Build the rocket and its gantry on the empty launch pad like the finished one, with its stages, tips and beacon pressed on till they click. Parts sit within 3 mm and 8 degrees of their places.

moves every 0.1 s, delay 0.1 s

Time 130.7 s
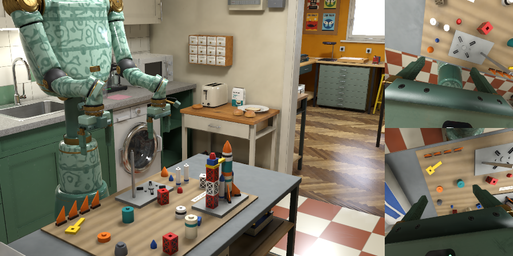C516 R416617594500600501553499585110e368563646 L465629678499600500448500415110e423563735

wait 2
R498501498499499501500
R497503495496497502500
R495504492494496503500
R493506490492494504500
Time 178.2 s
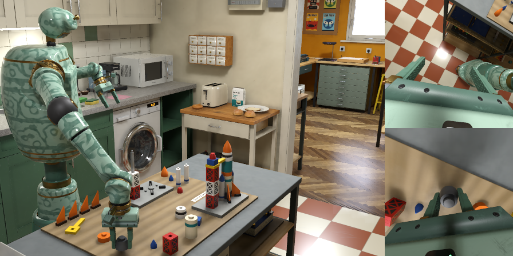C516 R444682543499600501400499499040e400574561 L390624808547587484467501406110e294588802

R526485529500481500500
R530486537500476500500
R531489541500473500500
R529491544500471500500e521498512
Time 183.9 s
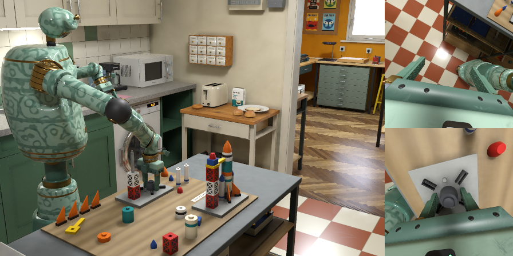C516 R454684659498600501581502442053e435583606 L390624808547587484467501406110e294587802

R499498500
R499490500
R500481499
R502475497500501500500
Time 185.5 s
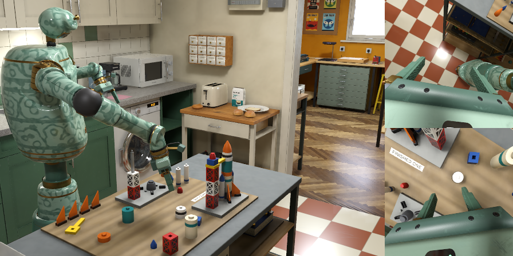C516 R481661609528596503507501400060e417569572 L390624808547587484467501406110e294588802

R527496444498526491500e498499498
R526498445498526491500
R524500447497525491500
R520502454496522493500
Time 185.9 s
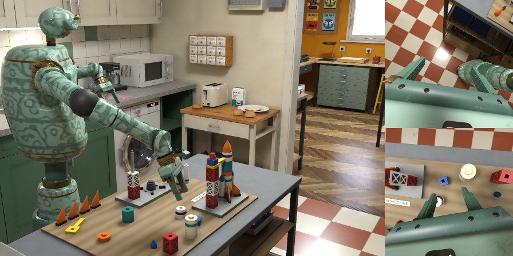C516 R493659585538592488468501405060e415568570 L390624808547587484467501406110e294588802

R518502462497518494500
R513505471497513496500
R509507480498509497500
R505510490498505498500
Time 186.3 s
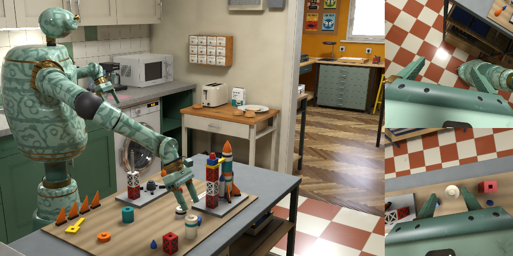C516 R500661569540588475446500416060e418572573 L390624808547587484467501406110e294588802

R502510497499502499500
R500507501
hold
hold
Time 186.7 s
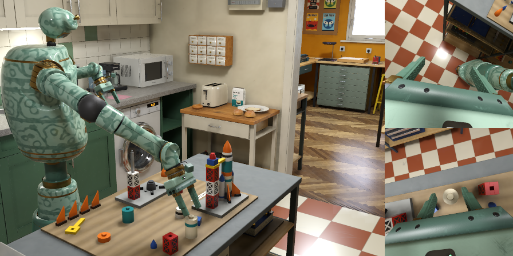C516 R501665568540587472443500418060e420575576 L390624808547587484467501406110e294588802

hold
R500504500
R500511500
R499521501
R499528501
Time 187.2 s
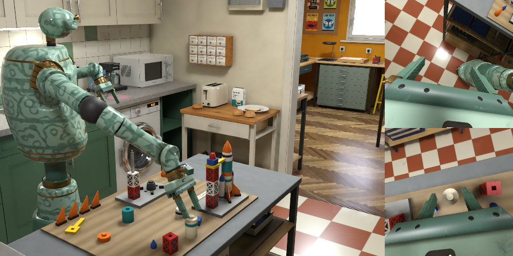C516 R501668568540587472443500418060e421576577 L390624808547587484467501406110e294588802

R500526500
R500519500
R499510500
R500503500
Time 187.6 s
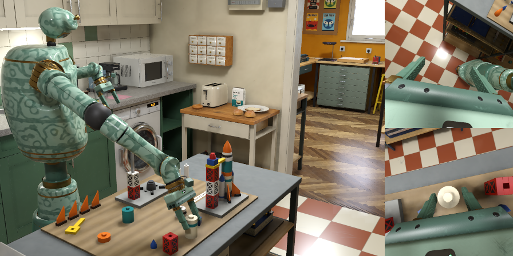C516 R501678568540587472443500418060e423583583 L390624808547587484467501406110e294588802

hold
hold
R499500500500500500460
R499500500500500500460
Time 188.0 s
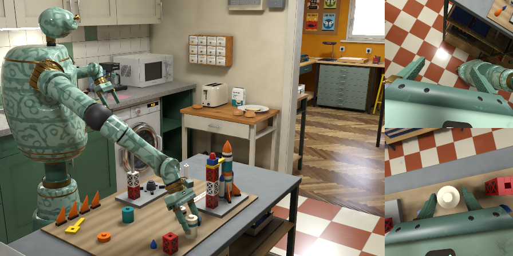C516 R501678568540587472443500418060e423584583 L390624808547587484467501406110e294588802

R500499500500500500460
R500499500500500500490
R500498500500500500490
R500491500500500500490
R499483501e499485491
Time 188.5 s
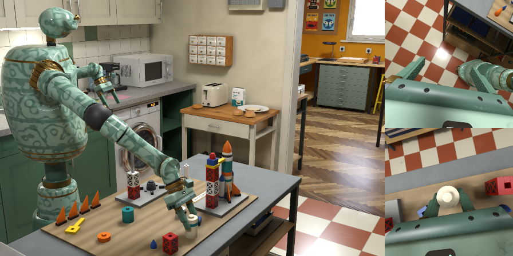C516 R501678568540587472443500418043e423584583 L390624808547587484467501406110e294588802

R495477509
R490475519
R485475530
R482476539
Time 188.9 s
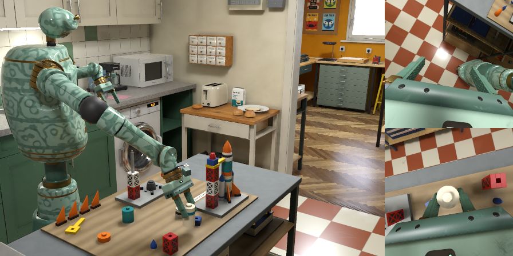C516 R498668573540587472443500418043e421576577 L390624808547587484467501406110e294588802

R480478544
R478481546
R477483547
R478482547e506492504
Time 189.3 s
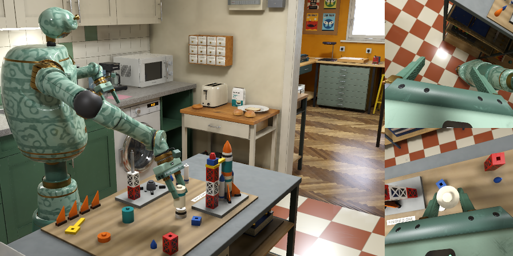C516 R488659592540587472443500418043e418571573 L390624808547587484467501406110e294588802

R478482548
R478482548
R478483548500501501500
R477483547
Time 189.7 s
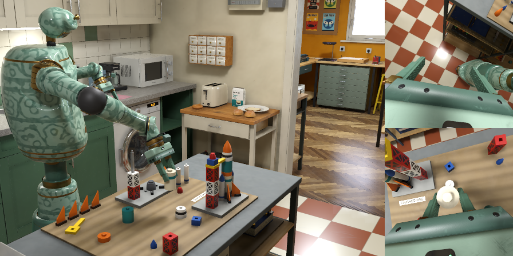C516 R478651612540587472443500418043e420568575 L390624808547587484467501406110e294587802

R477483547
R477483548e520494523
R477486549e523494530
R477491548e523497534
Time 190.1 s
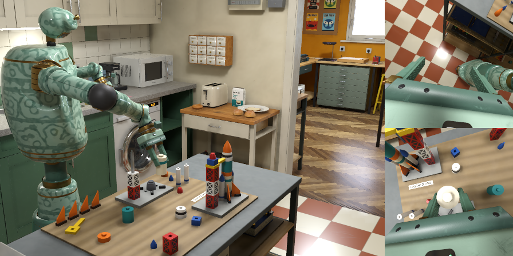C516 R468644632539587472443499418043e427566583 L390624808547587484467501406110e294588802

R478505547e522505539
R479518544
R483528536
R486533528
